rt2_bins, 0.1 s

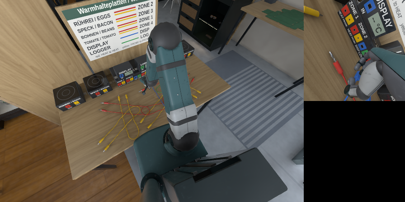R 555 -7 831, 11 -28 -96, 93 36 0, 13, tips 17 27 106, 17 67 108, 6 44 74. Base. Head -20 60. Camera 2 150 1581, 47 -17 -87, -34 -94 0

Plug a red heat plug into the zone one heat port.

0 127 132 127 135 131 120 220 128 128 128 128 128 128 128 128 128 128 128 128 128 128
